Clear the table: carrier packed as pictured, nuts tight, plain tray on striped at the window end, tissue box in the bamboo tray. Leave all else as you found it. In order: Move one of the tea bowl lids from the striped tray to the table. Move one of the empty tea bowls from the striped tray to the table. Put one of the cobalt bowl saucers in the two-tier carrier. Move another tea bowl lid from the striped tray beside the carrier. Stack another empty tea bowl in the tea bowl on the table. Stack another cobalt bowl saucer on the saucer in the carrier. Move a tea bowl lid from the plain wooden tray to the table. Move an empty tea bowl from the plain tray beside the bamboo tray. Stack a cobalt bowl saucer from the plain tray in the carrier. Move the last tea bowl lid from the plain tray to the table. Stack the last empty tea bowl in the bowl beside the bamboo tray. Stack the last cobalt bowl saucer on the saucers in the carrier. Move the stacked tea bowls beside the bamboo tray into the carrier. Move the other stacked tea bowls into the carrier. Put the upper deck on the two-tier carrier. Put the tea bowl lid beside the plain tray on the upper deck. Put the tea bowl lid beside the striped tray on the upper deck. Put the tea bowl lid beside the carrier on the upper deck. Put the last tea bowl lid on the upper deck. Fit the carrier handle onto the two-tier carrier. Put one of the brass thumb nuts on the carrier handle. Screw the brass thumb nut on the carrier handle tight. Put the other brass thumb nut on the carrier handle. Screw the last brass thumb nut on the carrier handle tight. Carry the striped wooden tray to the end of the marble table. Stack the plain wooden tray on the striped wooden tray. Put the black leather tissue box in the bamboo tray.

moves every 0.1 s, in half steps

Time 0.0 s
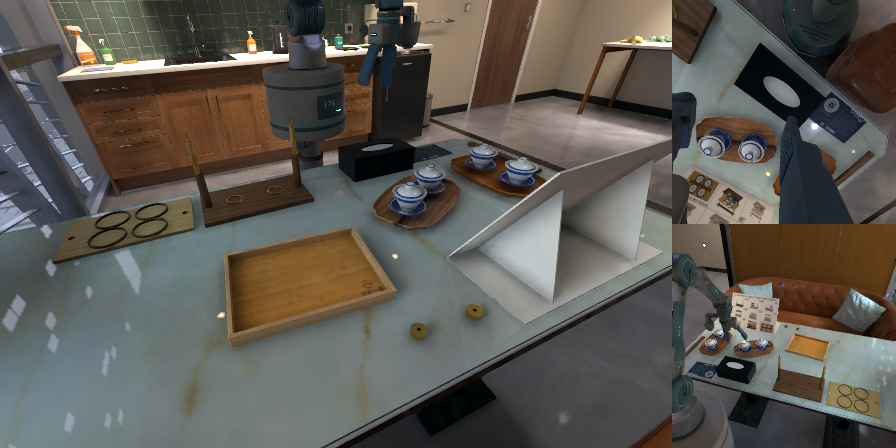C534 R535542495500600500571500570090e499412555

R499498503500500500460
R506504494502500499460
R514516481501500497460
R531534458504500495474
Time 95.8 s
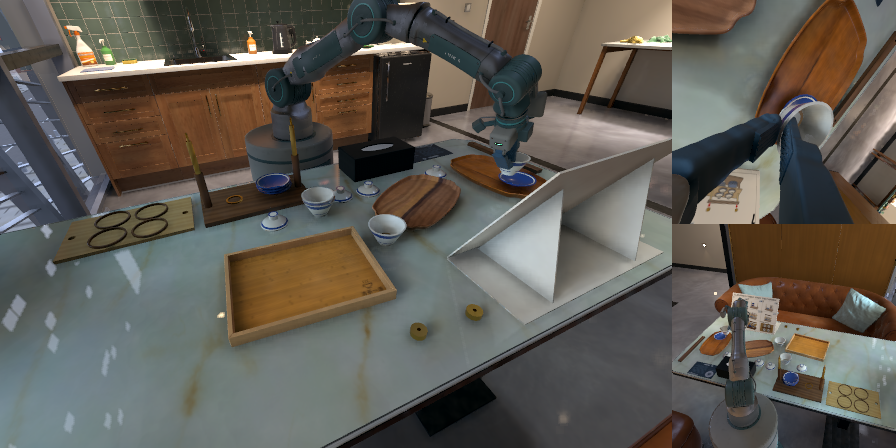C534 R611585443535588533562452562006e522498483

R393490438497498504500
R393492438
R393490438497500504500
R393492438
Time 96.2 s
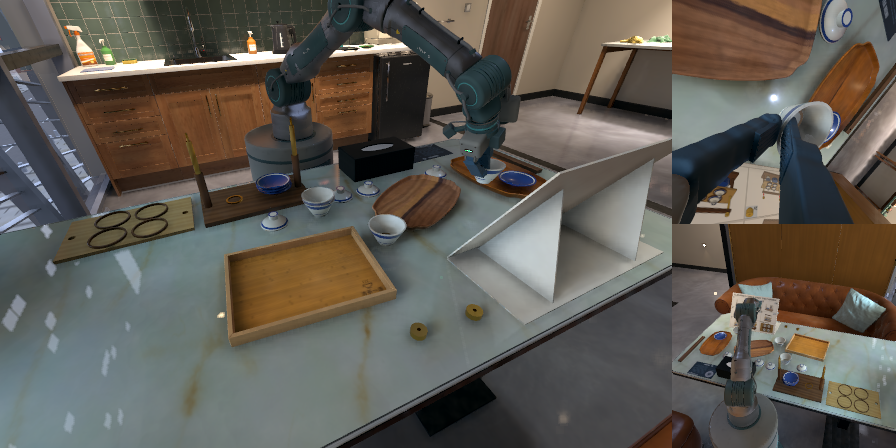C534 R589583429533589532563454563006e511491477

R395490439497500504500
R395490439
R395490439497500504500
R393492438
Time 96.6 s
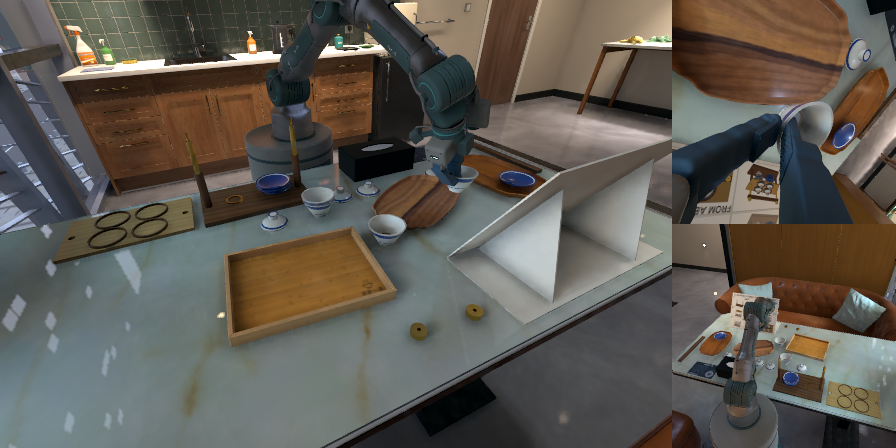C534 R566582416532590531564456563006e499488472

R395492439497500504500
R395492439
R395494439497500504500
R395496439497500504500
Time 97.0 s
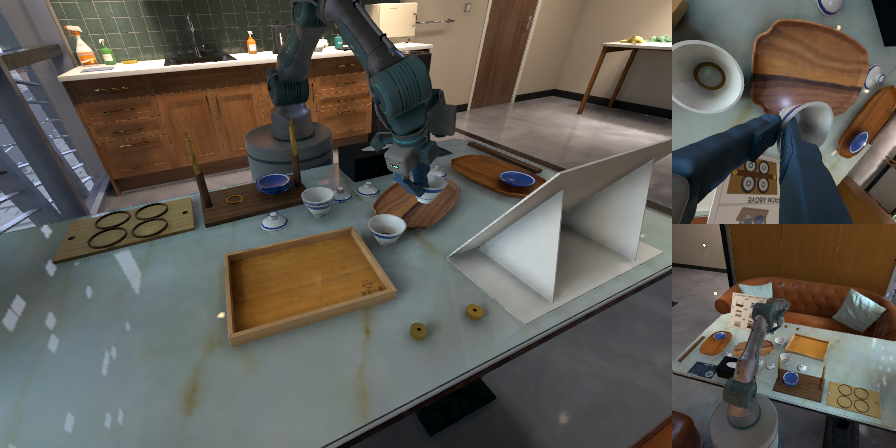C534 R543581402530591530564458564006e489489466

R398498440497500504500
R406498445497500504500
R427498458
R452496476
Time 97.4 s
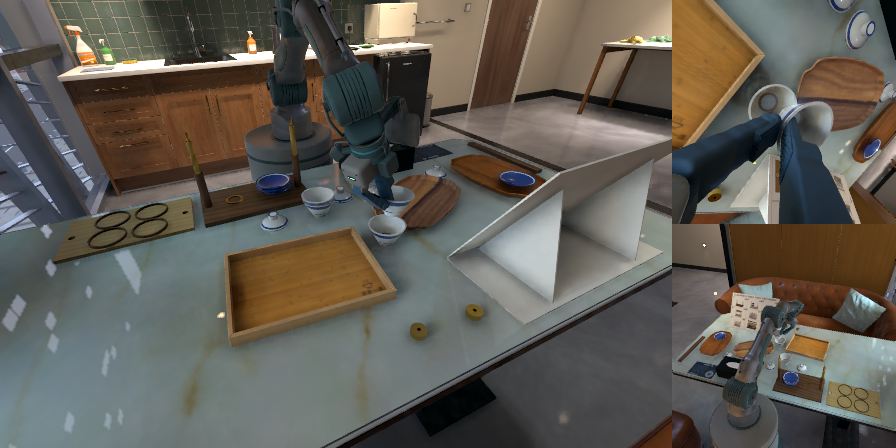C534 R523581390528591529565460564005e480494460

R478496489496500502500
R493498499
hold
hold
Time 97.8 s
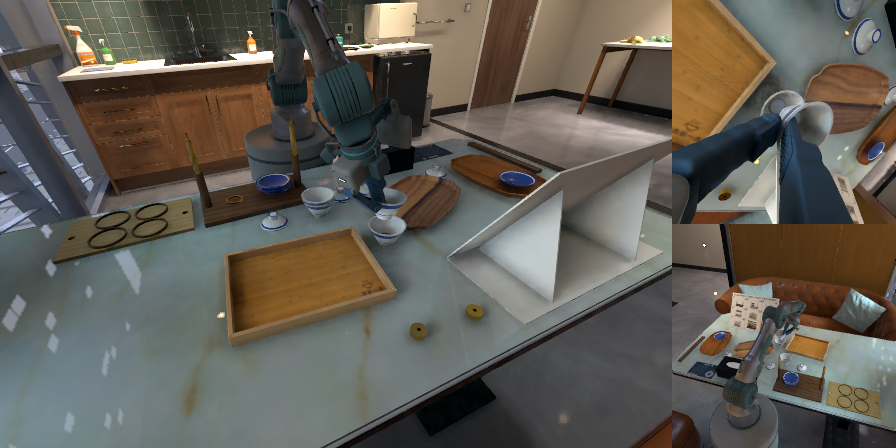C534 R520581389528592527566461565005e479494459

hold
hold
R502496504
hold
R502496504
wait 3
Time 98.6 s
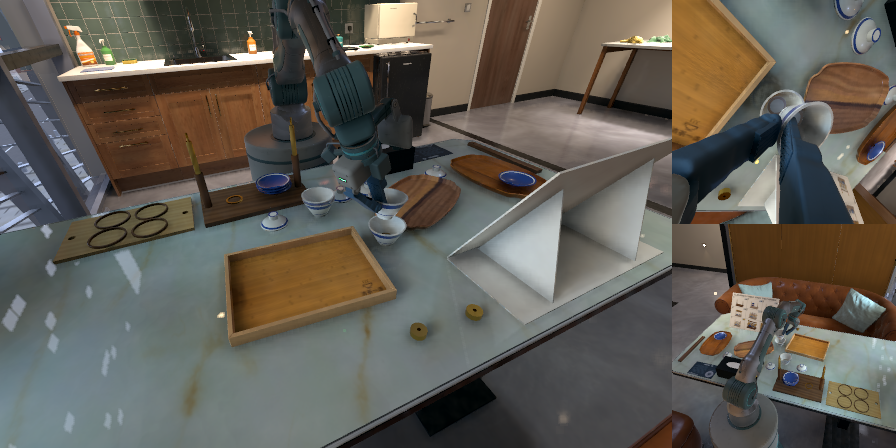C534 R520581389528592527566461565005e479494459

R503514501502500499500
R504532500
R504542500502498499500
R504536500
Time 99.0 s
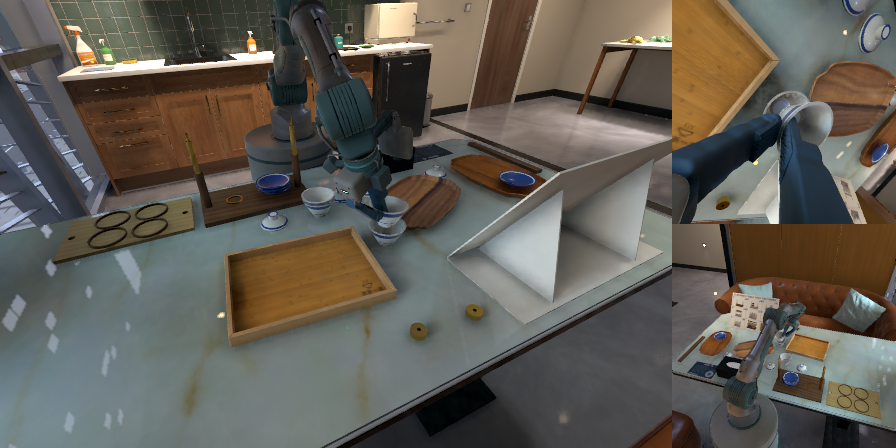C534 R521587388528592529565460565005e480497457

R501532502499500498500
R499526503
R499520503
R500514504500500500510
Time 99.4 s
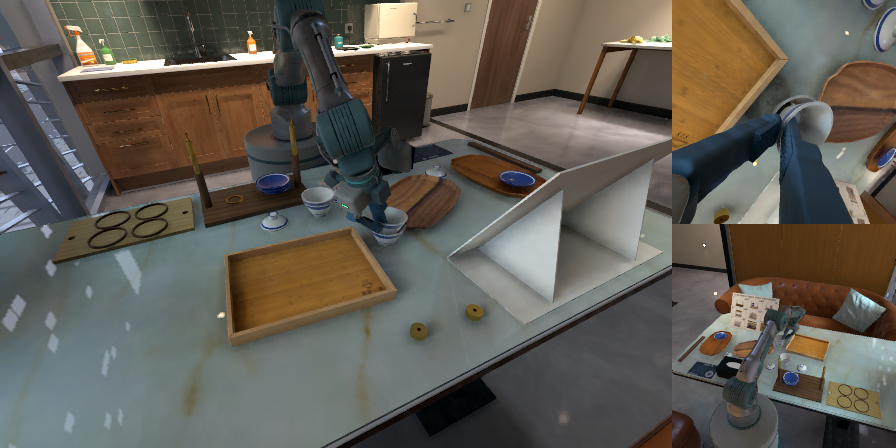C534 R521594388529592528565460565005e480500456

hold
hold
hold
hold
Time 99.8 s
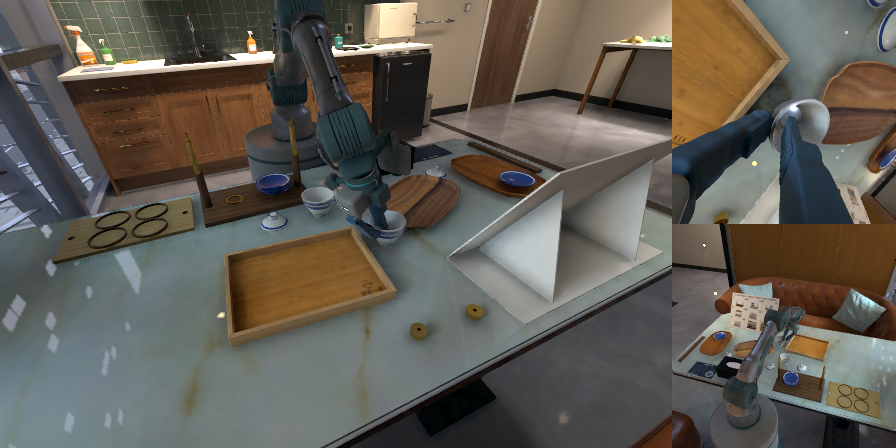C534 R521595388529591529565460565016e480500456

hold
R497484499
R493468495
R489446492
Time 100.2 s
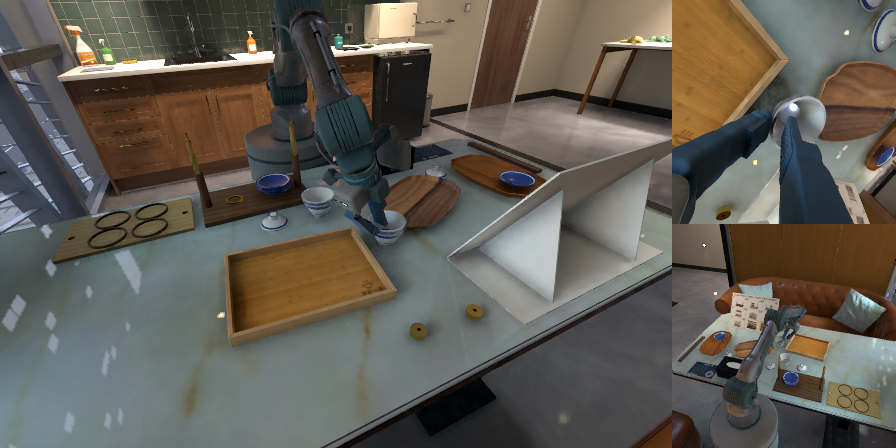C534 R520590387529591529565460565016e479500456

R495436496500502500505
R529450519500508500500
R567476547502514499500
R592496568504520498500
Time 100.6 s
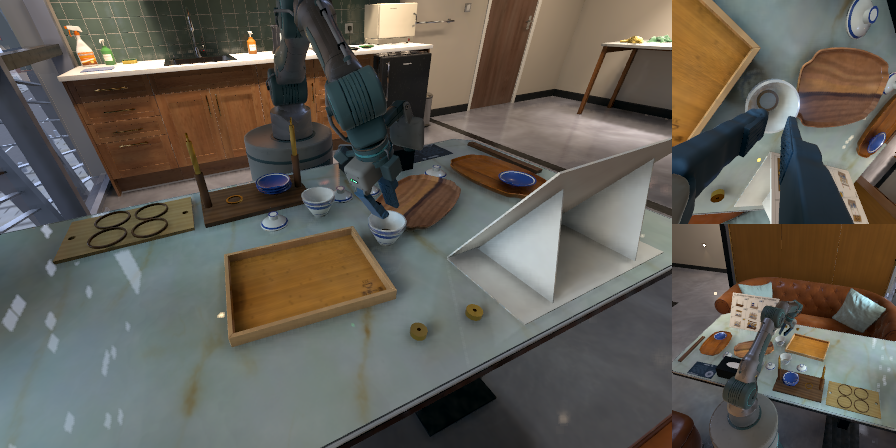C534 R529582393531591527569459559021e481493460

R602504574503522496500
R604506577503522496500
R606506576503522496500
R605506574502524495500
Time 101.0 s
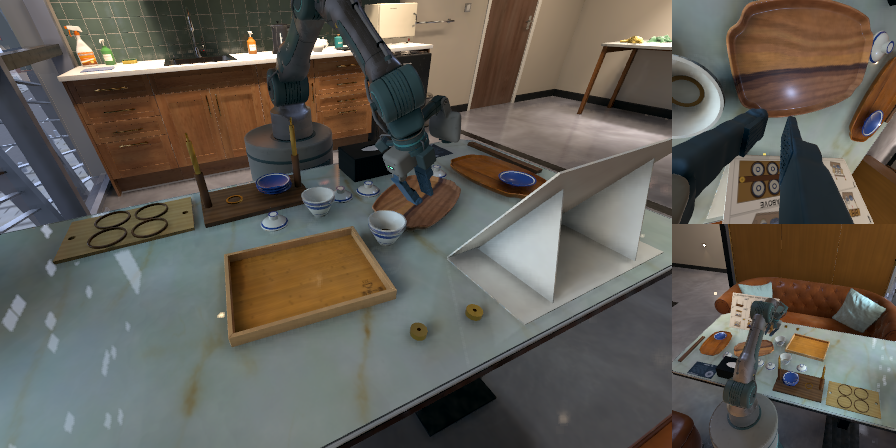C534 R552585408537590523577456546021e490485470

R605508574502524495500
R603506575502522495500
R605506574502522495500
R605506574502524495500
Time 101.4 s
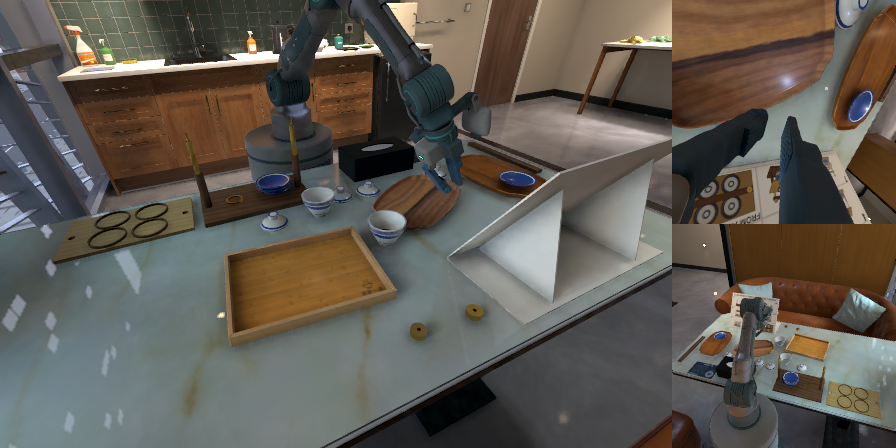C534 R575587424544588517582453532021e499481479

R605508574502524495500
R605506574500522496500
R605506574500522496500
R605506574501522493500
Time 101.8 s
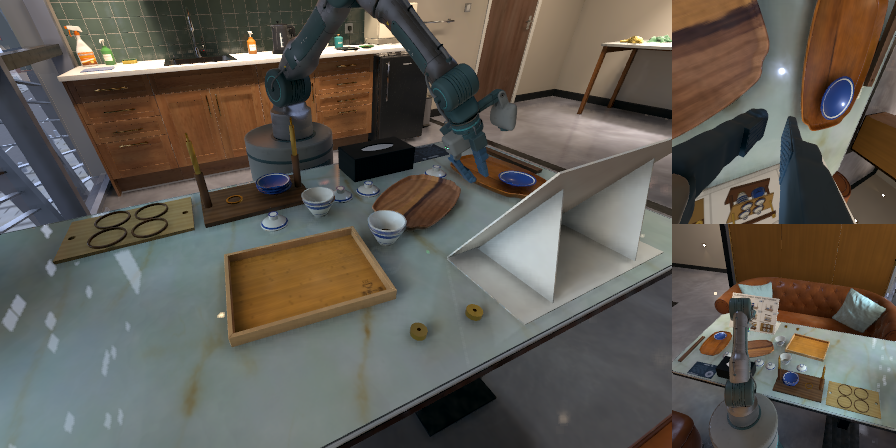C534 R598589439548587510585451517021e509480488

R604508573501524493500
R601508572500522496500
R598506569500520496500
R575504552500516496500
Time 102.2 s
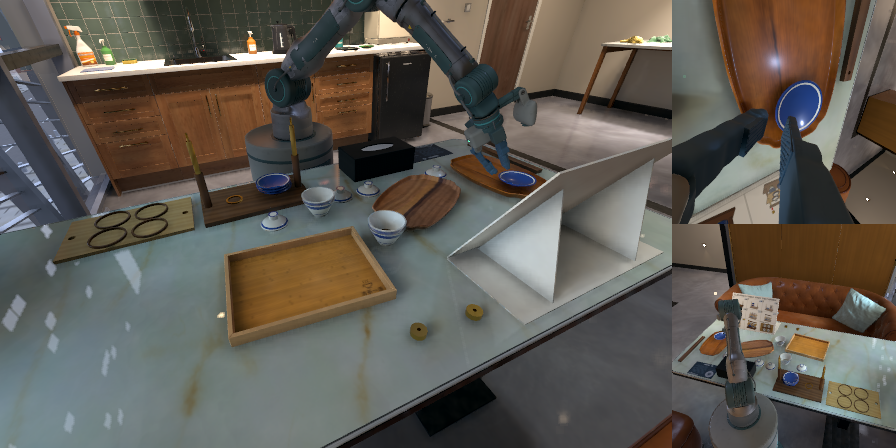C534 R620591454552586503585448503021e520482497

R549500535500512496500
R522498515
hold
hold
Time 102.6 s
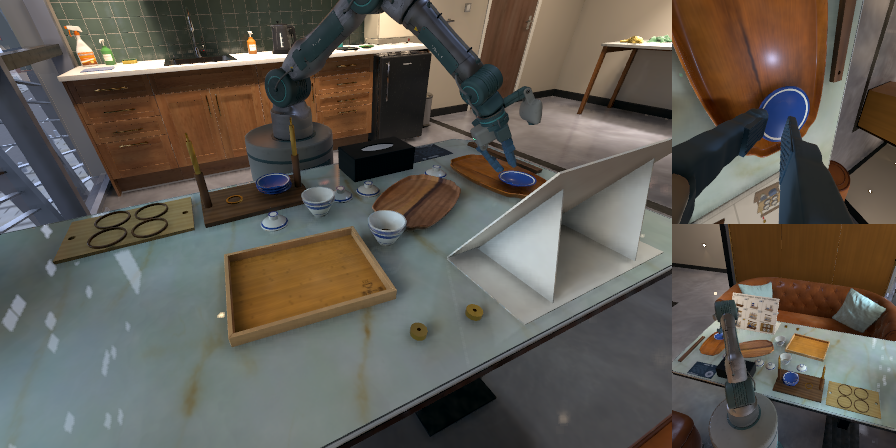C534 R624591457553585500585447500021e523483500

hold
R498496501
hold
R498502501
R499514498
R498528496
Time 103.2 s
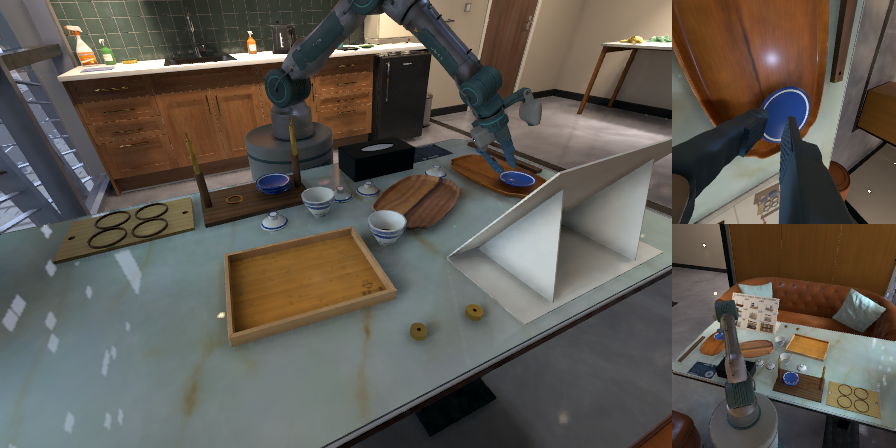C534 R624593457553585500585447500021e524484500

R500538496
R500538496499502498500
R499530498
R498516501
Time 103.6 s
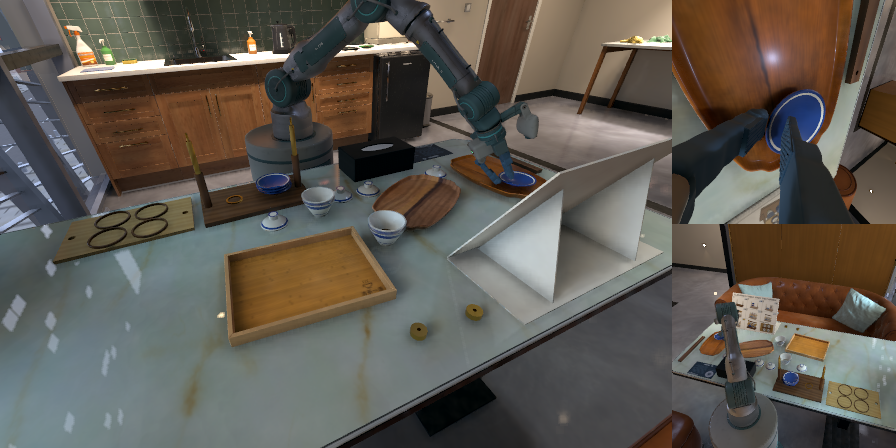C534 R625601456553585500585447500021e526489498

R499508503
R498504501
hold
hold
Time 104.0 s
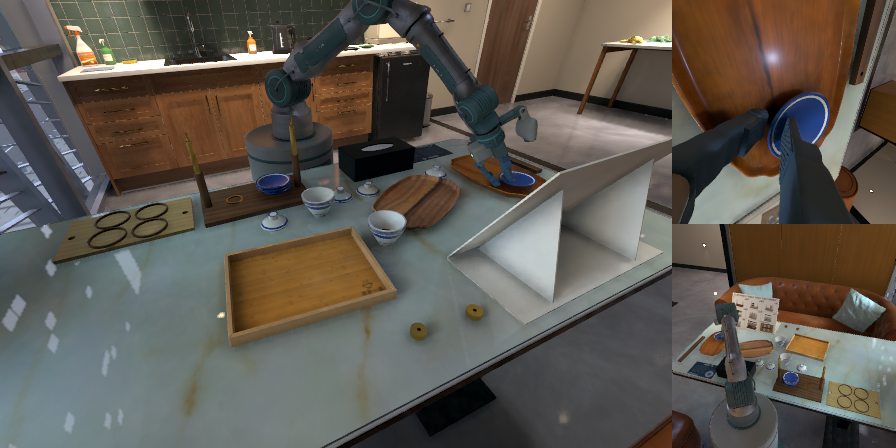C534 R625603456554584500584446500021e527489498

R498496501500500500479
hold
hold
hold
R496502500
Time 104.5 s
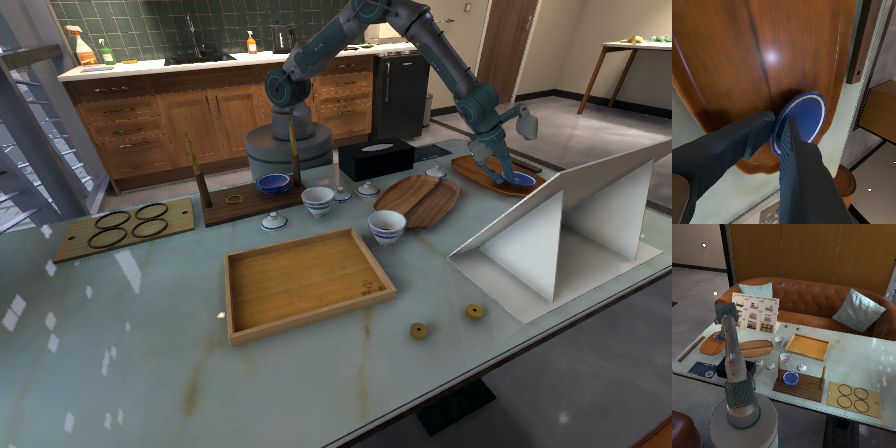C534 R625601456554584499584446500013e527489498

hold
hold
R496508500500500504500
hold
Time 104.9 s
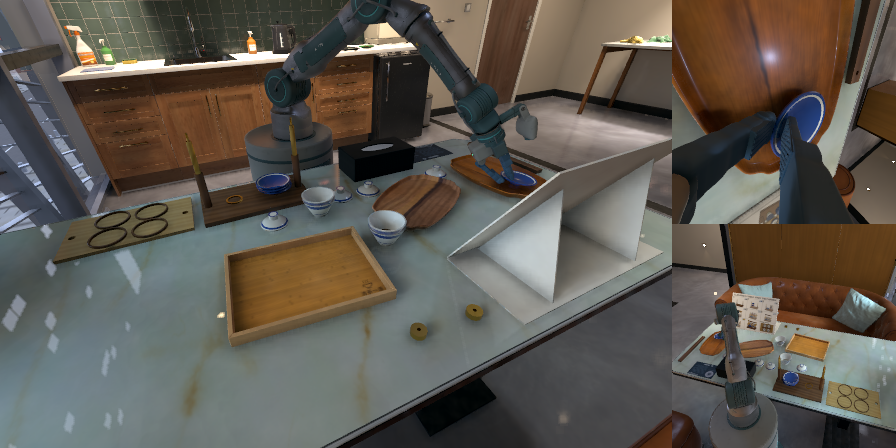C534 R625601456555584500584445500012e527489498

hold
R494500501
R494490501
R494476501
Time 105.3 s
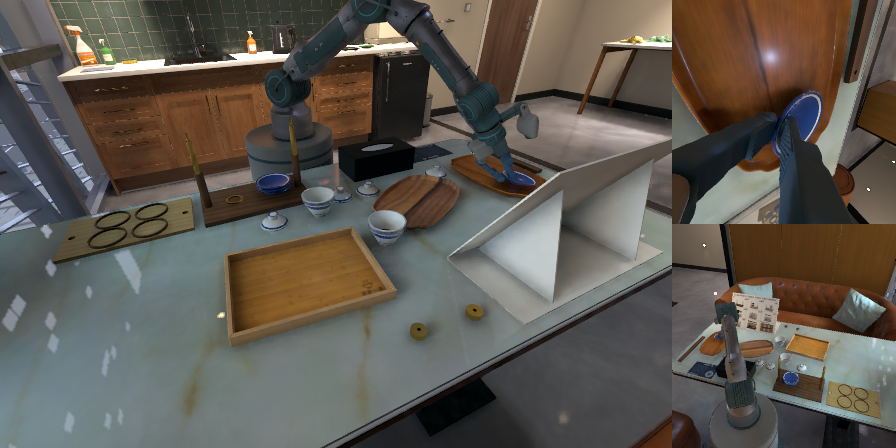C534 R625600456555584500584445500009e526488498

R493462504501500502500
R491444500500500496500
R485428494500500488500
R459414479500500488500
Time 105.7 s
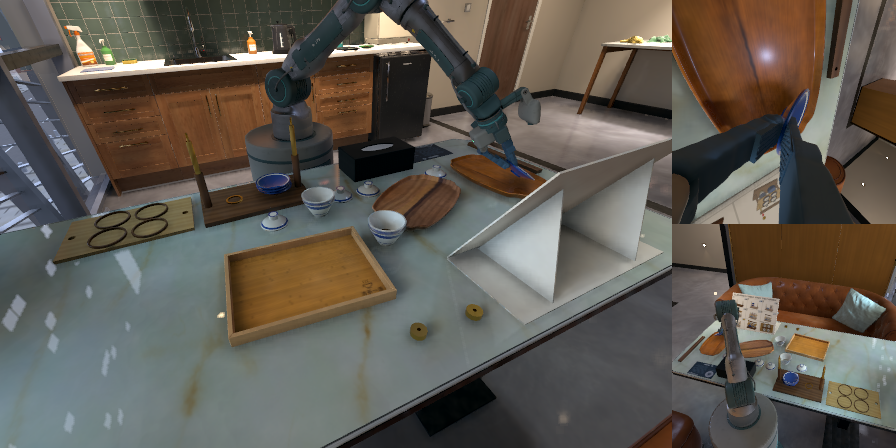C534 R624589456558581500581442500004e521482500

R431412465501502493500
R413410459
R410414456
R406420458500502500500
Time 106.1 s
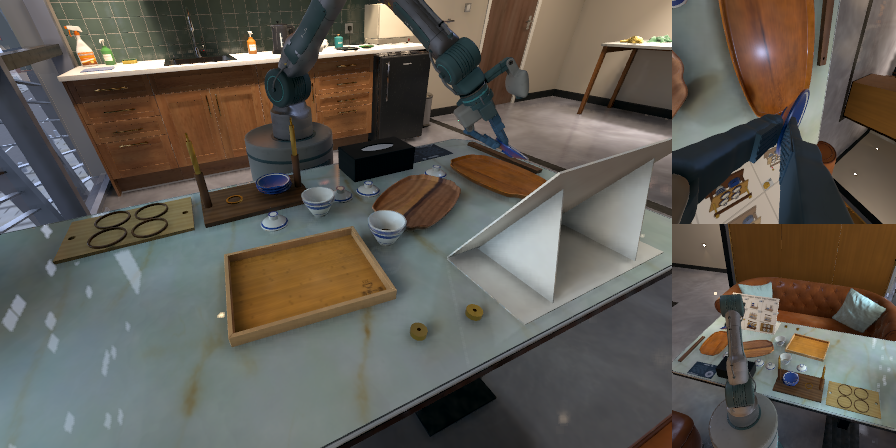C534 R607571447561579499579439499004e506469501

R402428463
R396436469499502498500
R393446472501504497500
R387460478501506497500
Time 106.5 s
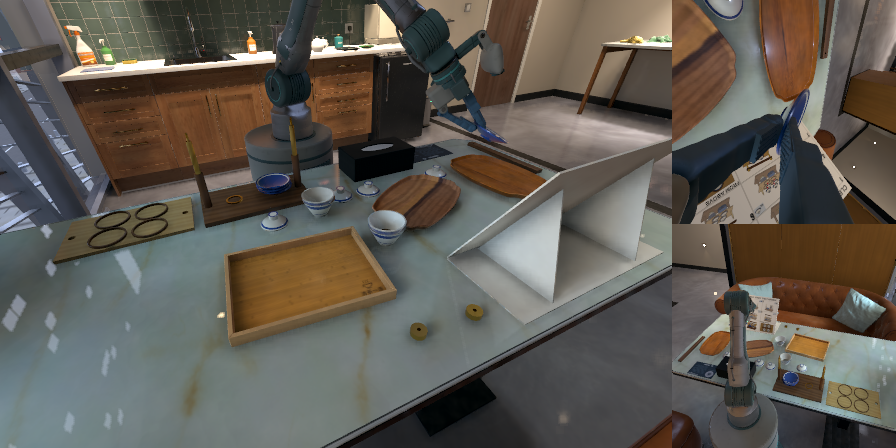C534 R586557440562578497578437498004e491459504

R381470483501506497500
R375480489501506497500
R372488495501506497500
R370492496499508498500
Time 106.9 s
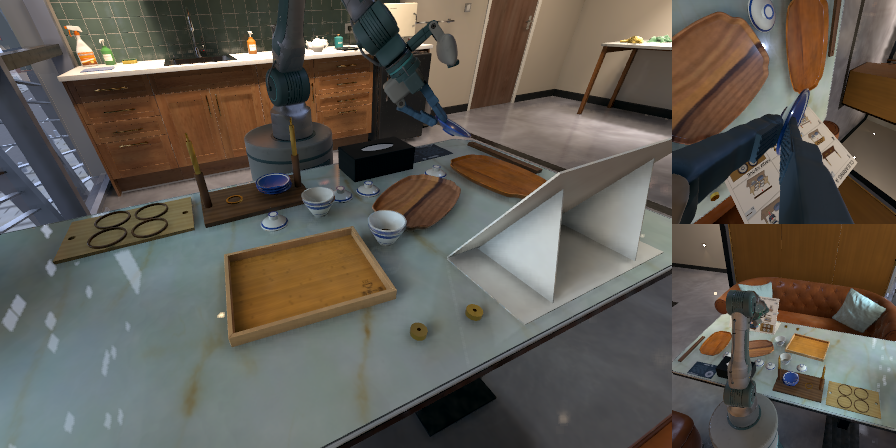C534 R560553438565576495576435494004e476453510

R368494497499508498500
R368494497501508497500
R368494497501508497500
R369496499501506497500
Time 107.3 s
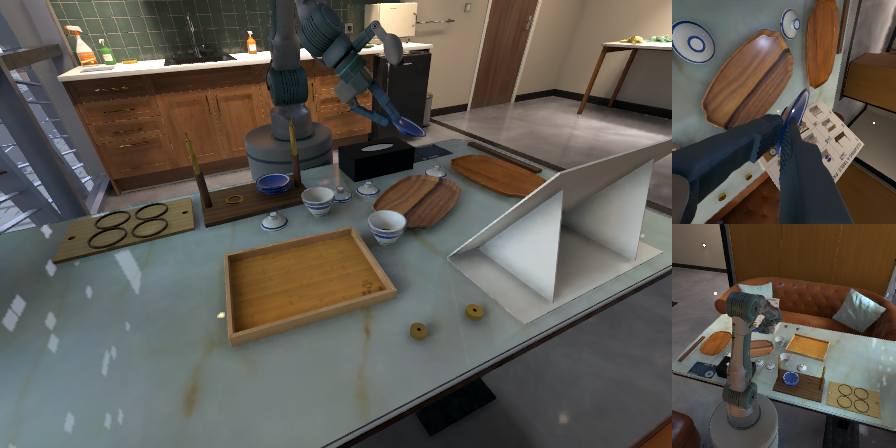C534 R531551437567574490573433490004e464449518

R369496499501506497500
R370494496501508497500
R370494496499508498500
R371494498498508496500
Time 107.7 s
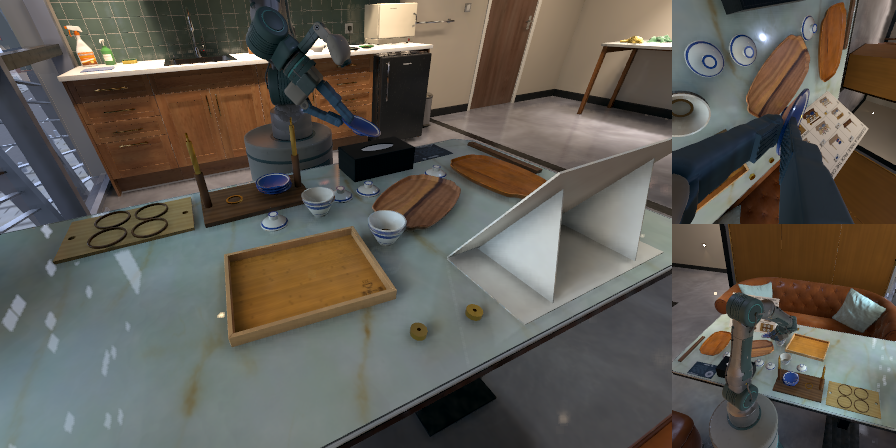C534 R504550436568572486570430486004e457448522

R369494499498508496500
R368494497501508497500
R370496496501508497500
R374500499501506497500
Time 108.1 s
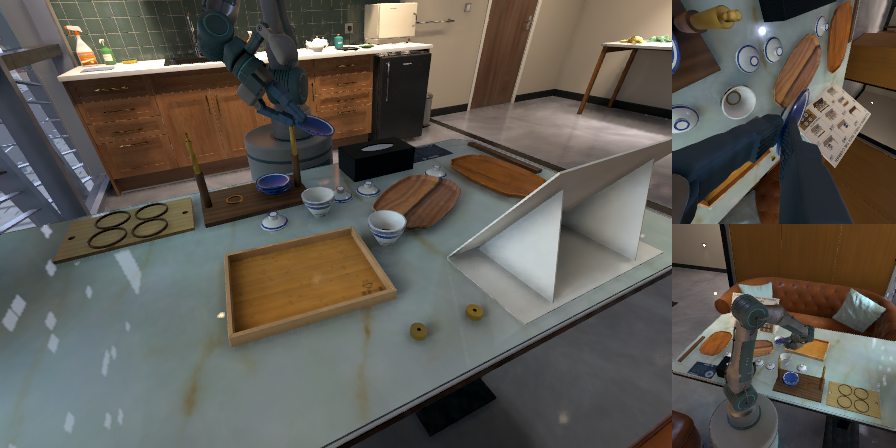C534 R476549436570569482567428483004e450448521

R379504505499506498500
R396520514499508498500
R415538524499506498500
R437562539499506498500
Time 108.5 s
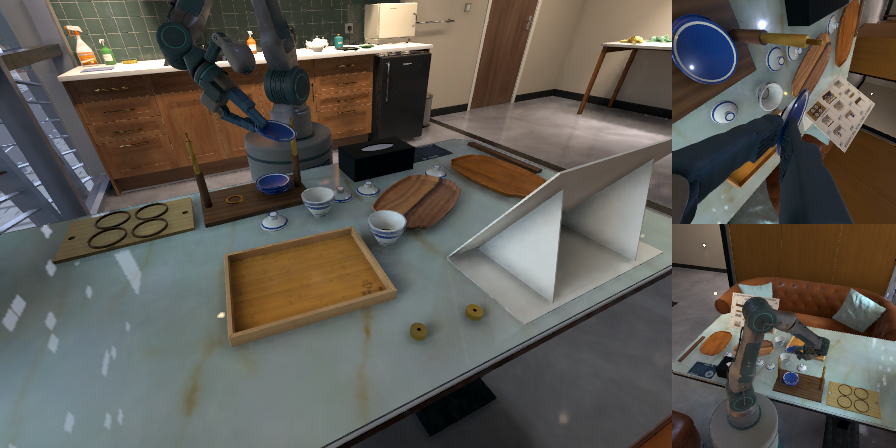C534 R453554439571567478564426480004e442450517

R455580550501506497500
R471594559501506497500
R484598562
R492578552500502500500
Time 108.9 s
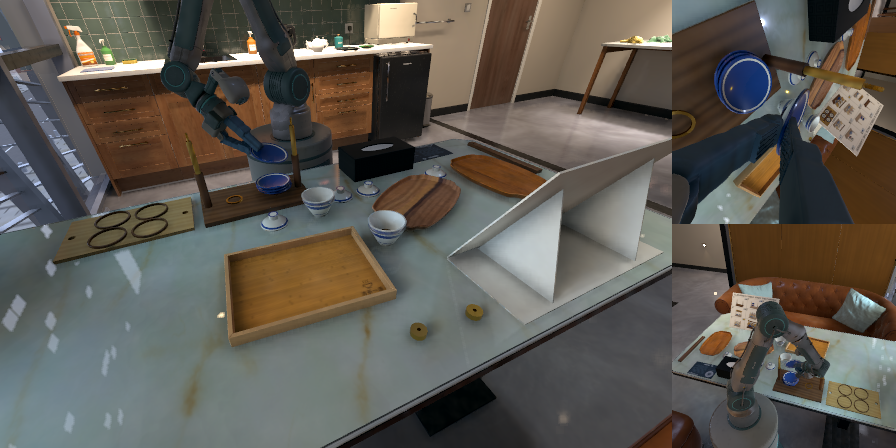C534 R446573450572565474561424478004e432454511

R495550537500502500500
R496522518
R499506507
hold
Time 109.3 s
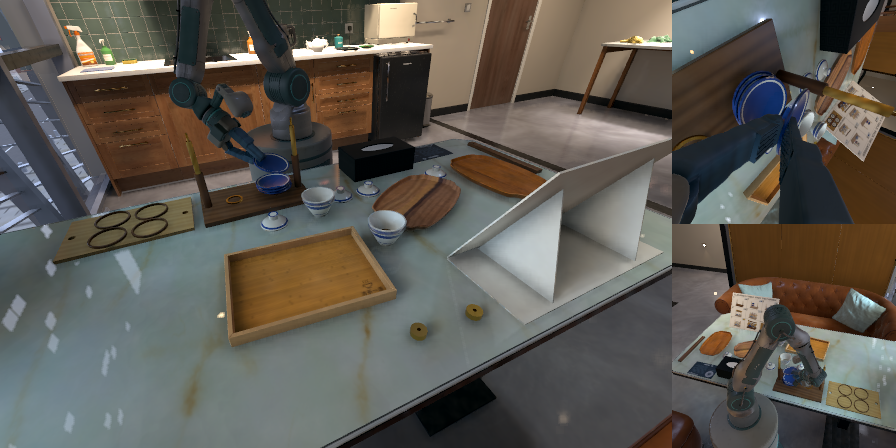C534 R445580455571565474561424478004e428456508

hold
R496512502499500498500
R495528503495498496500
R494538501494498494500
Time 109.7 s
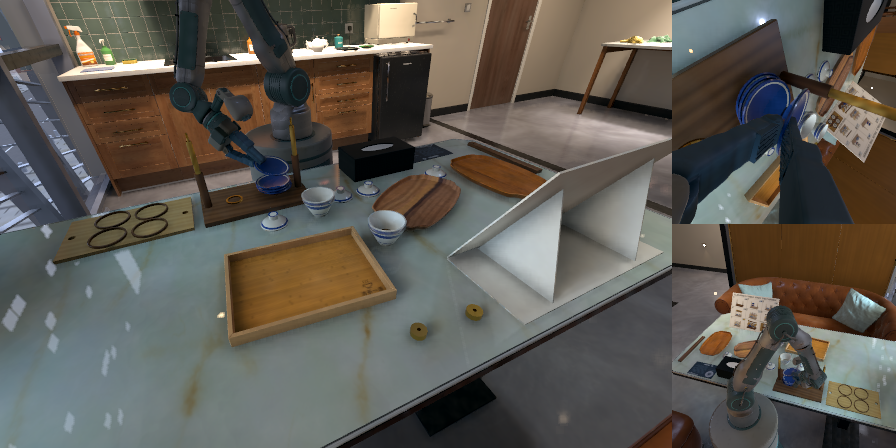C534 R445583455573564474560423479004e425458505

R494536501
R497528504499500498500
R502516504499500498510
R501504502500500500507
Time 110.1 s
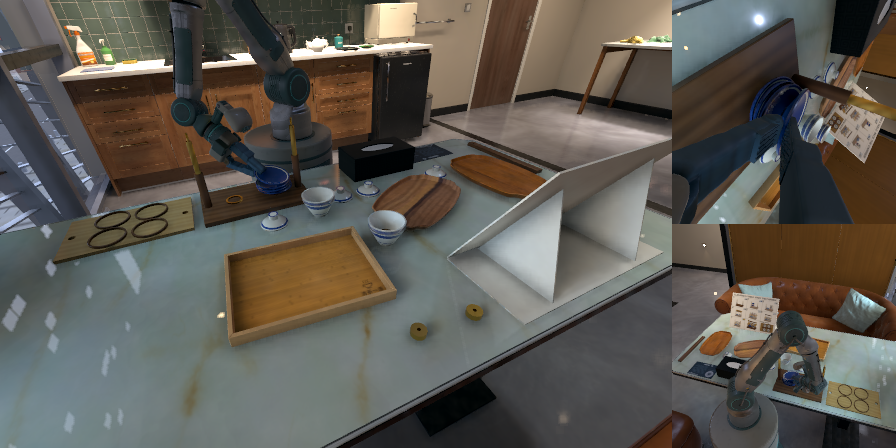C534 R444590455574561473558421481006e420463500

hold
R501498502
hold
R497498504
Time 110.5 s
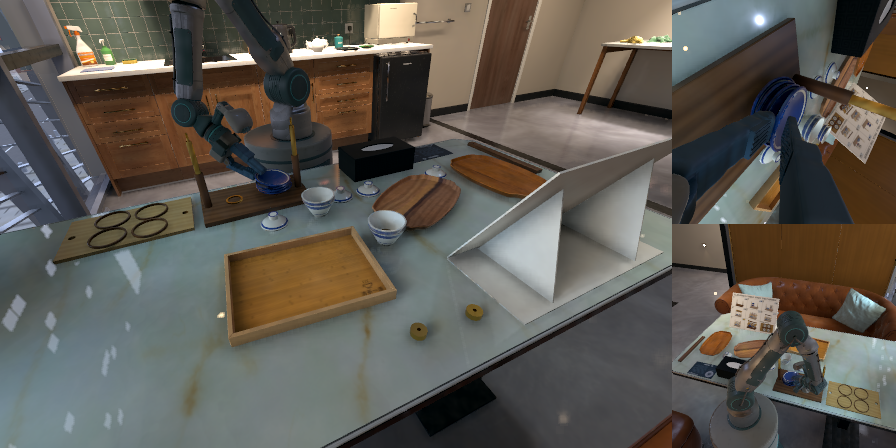C534 R444590455574562473559421480013e420463500

R493498504
R488498507
R484500509
R486500508
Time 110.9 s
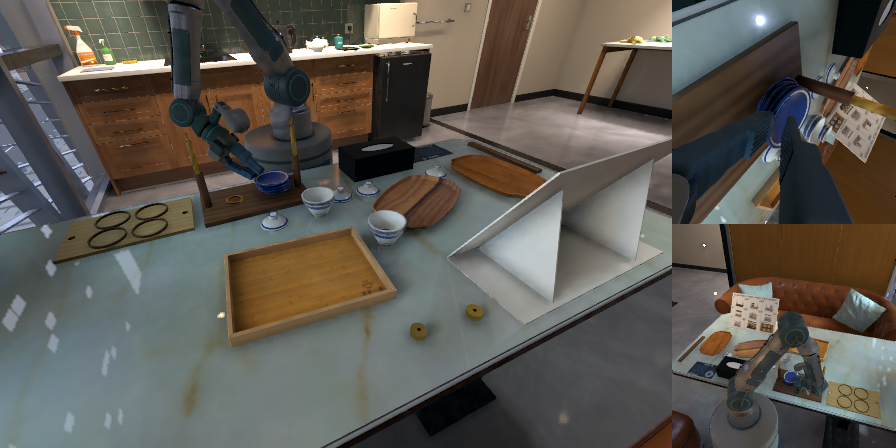C534 R442590456574562473559421480013e418463500

R491500505
R495498503
hold
R503498501
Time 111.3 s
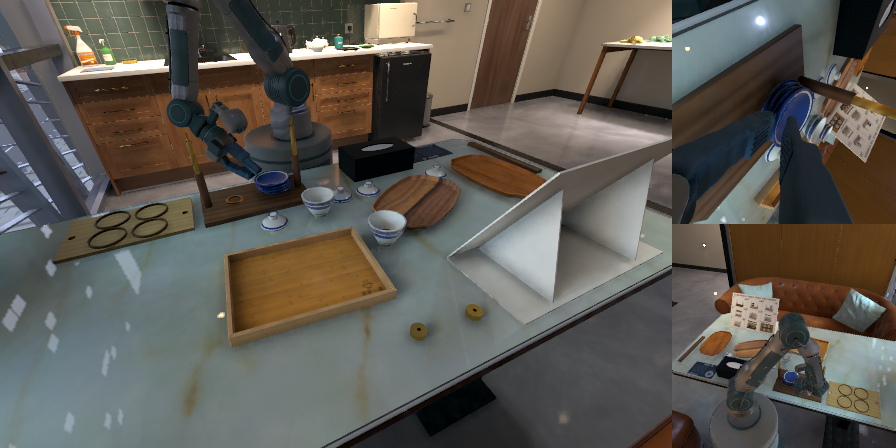C534 R440591456574562473558421480013e417463500

R506498499
R511498499
R511498499
R511498499
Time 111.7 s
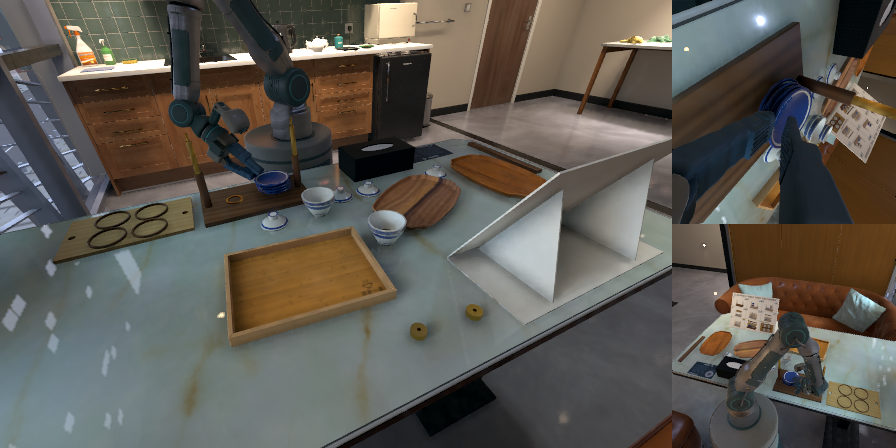C534 R442591455574562473559421480013e418463500

R507498501
hold
R501498502
hold
hold
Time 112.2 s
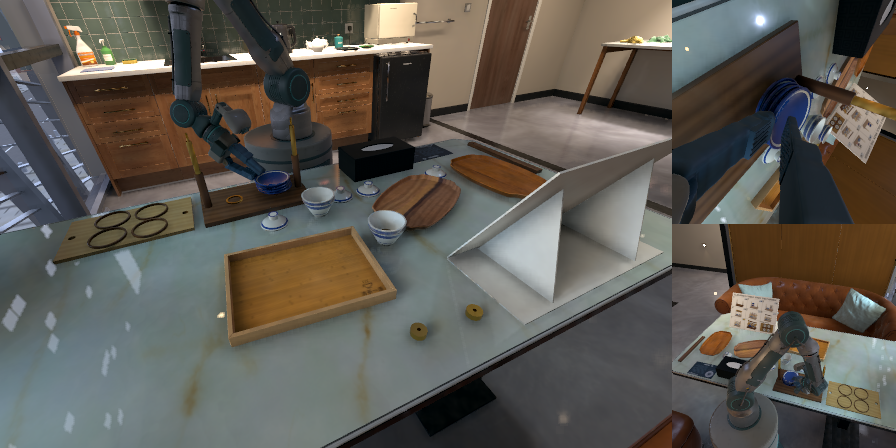C534 R443591455574562473559421480013e419463500

R488486507
R475474509
R471460509
R480452502501502502518
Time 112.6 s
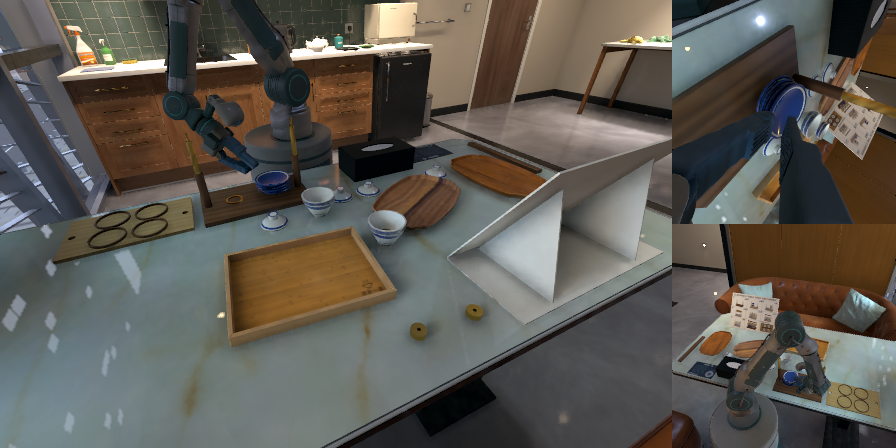C534 R438585456574562473559421480013e419461504

R512452475501506506500
R547458449503510510500
R573462430506514511500
R583464422506516511500
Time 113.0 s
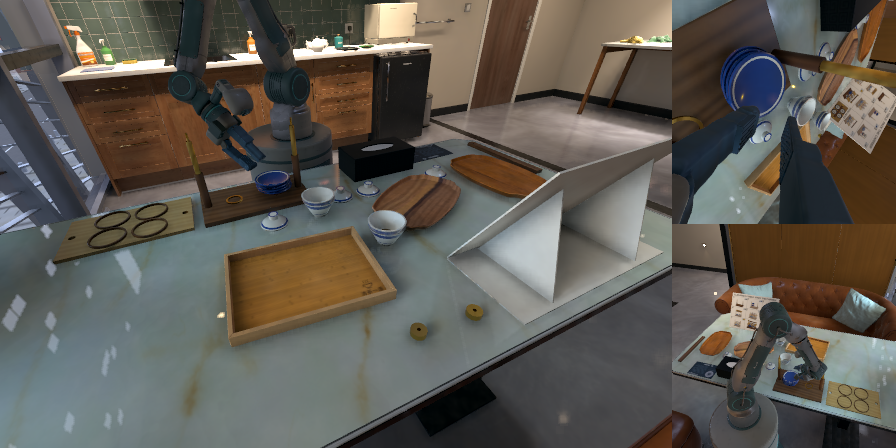C534 R449576444567568470562427472031e432454509

R587464418504516511500
R586464416504516511500
R584464417504516511500
R581466414506516511500
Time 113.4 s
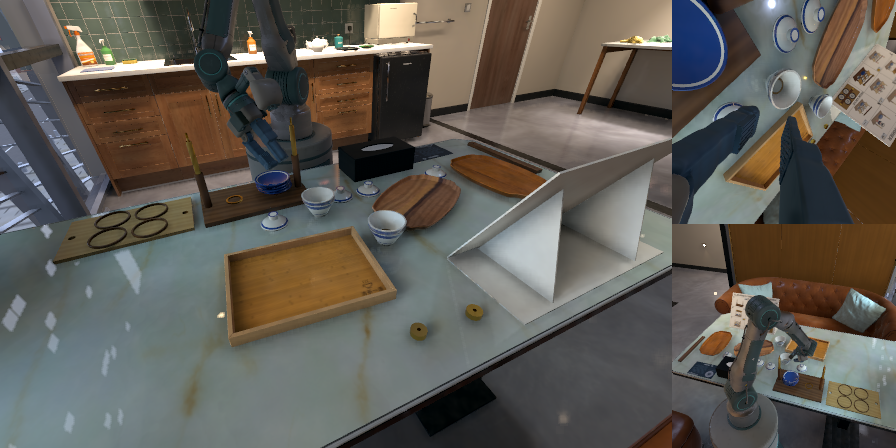C534 R467569426556575466565434462031e446451510

R577474412505514509500
R576488414504512507500
R587514434504512507500
R599536456505514509500
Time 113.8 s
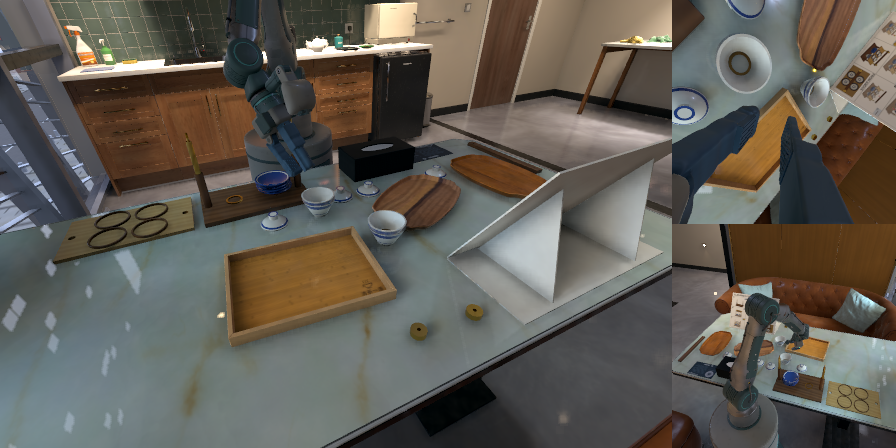C534 R485570409548581466565441453031e454453504

R607548470505516509500
R608550472506516511500
R606552473508516510500
R603548475507514508500
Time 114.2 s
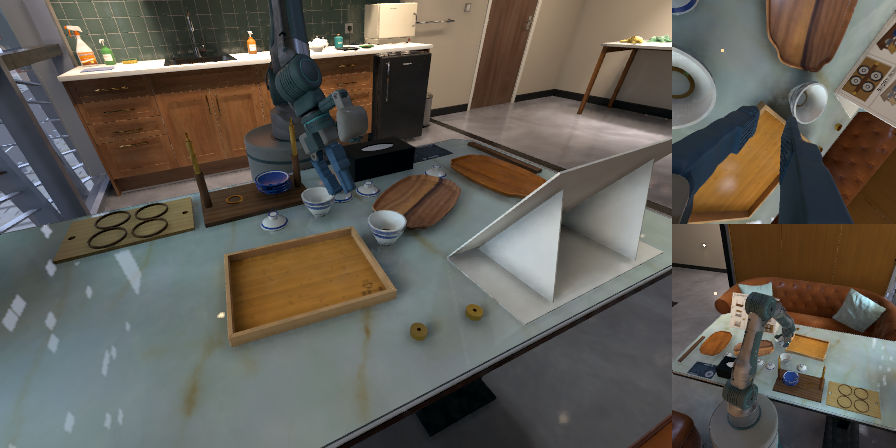C534 R508581403538586466563449442031e466459494

R580536483504512507500
R551522490502508504500
R525508495
hold
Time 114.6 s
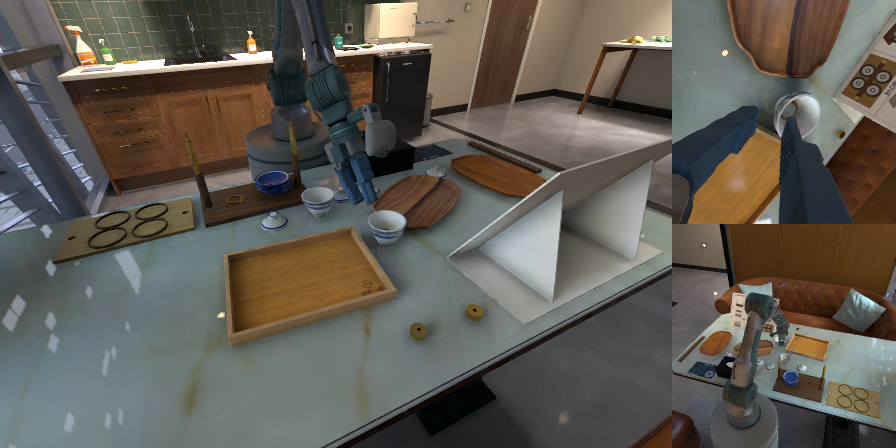C534 R517586400534588466562452438031e474463488

R501498502
hold
R501500502
R504510495
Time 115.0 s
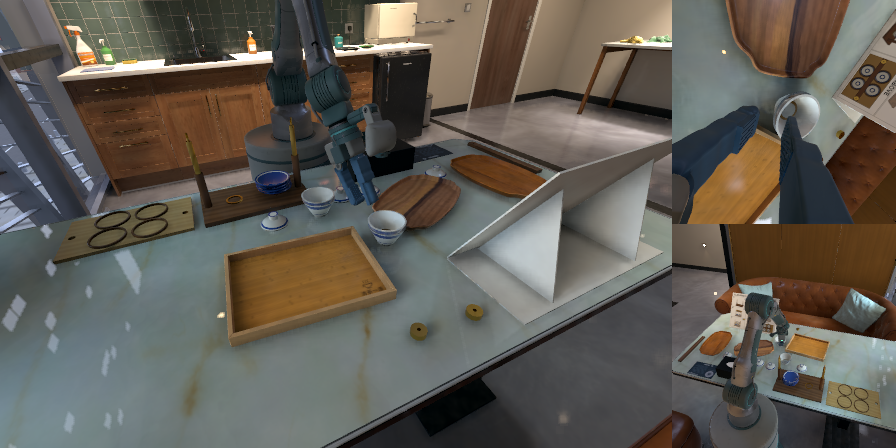C534 R518586400534587465562451438031e474463488

R509524491
R512536489501500502500
R514540488
R512538489
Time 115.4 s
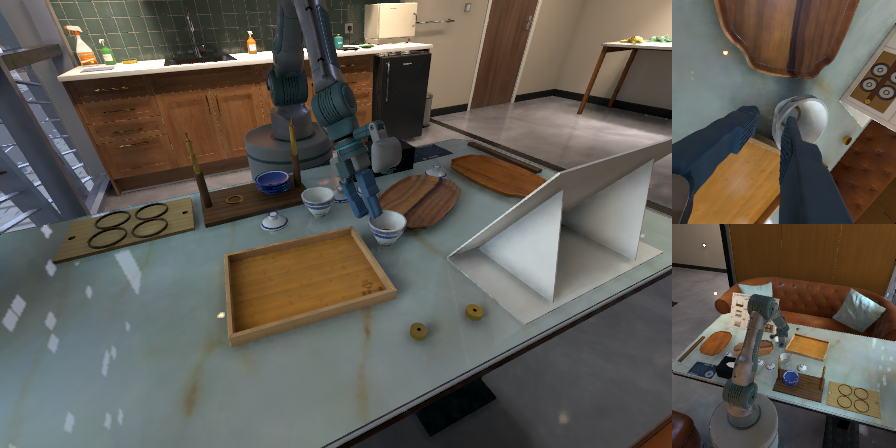C534 R520594397534588466562452438031e477468483

R510530492
R505520497
R503512501
R501504502
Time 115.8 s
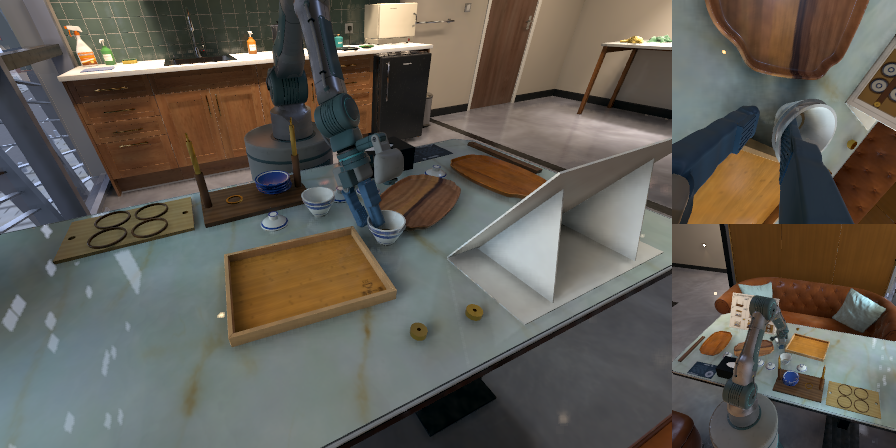C534 R521599396534588466562452438031e479471479

R501500502
hold
R499498503500500500469
hold
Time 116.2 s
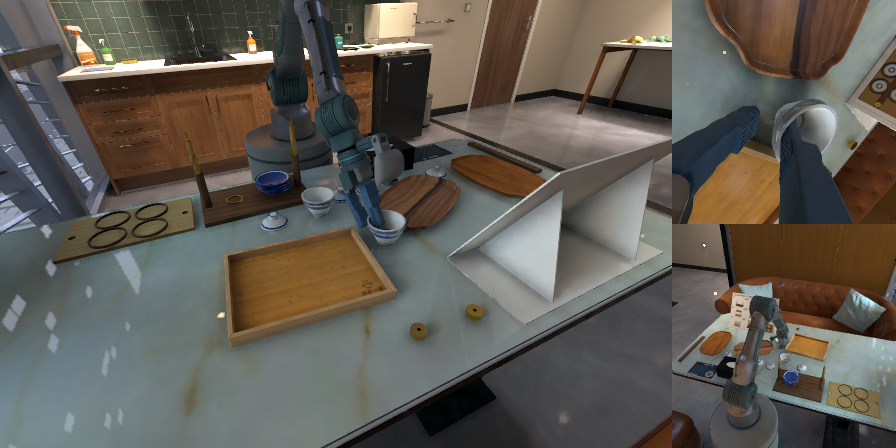C534 R521599396534588466562452438025e479471479

hold
hold
hold
hold
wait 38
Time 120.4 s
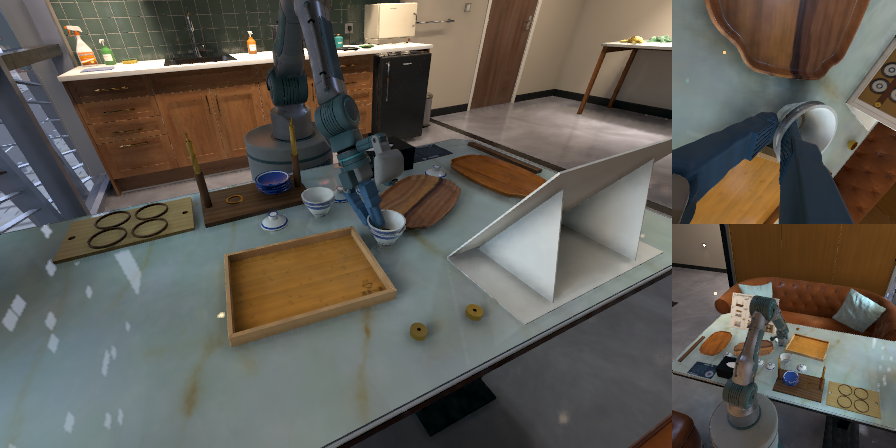C534 R521599396534588466562452438010e479471479

hold
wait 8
R501486502
R499470503
R490448503
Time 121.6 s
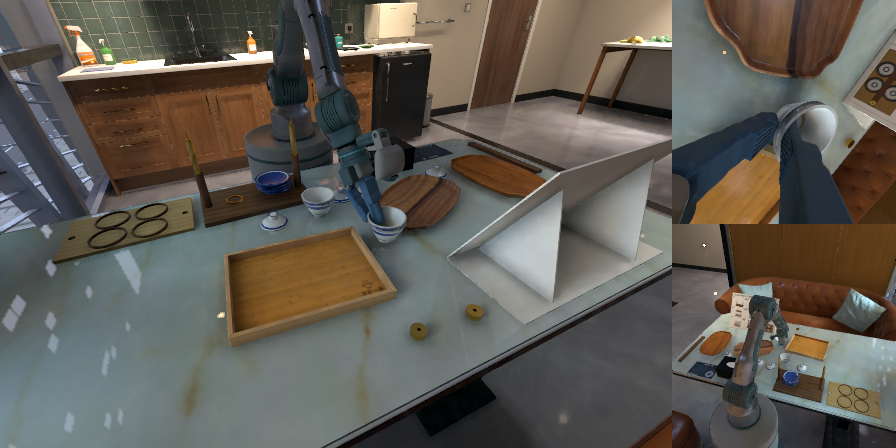C534 R521595396534588466562452438010e478470480

R476434506
R444428510501500502500
R414434518
R396446528504500503500
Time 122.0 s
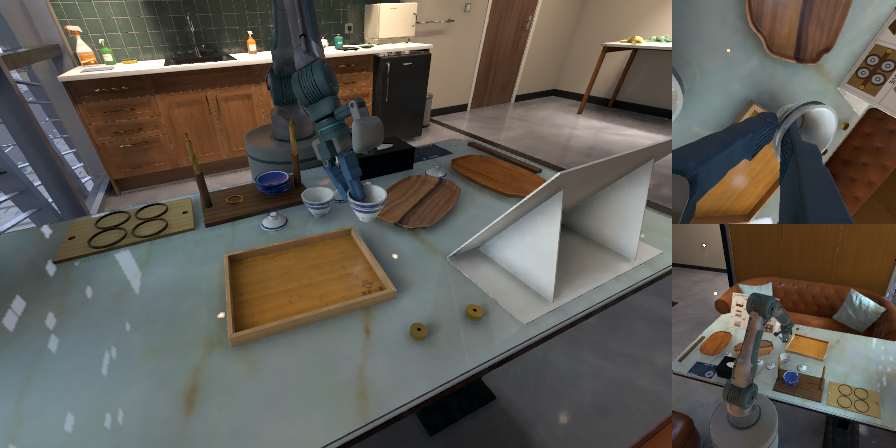C534 R507581399533588467563453438010e471462489

R390462536505500504500
R386480550505500504500
R384492559505500504500
R384498562503500505500
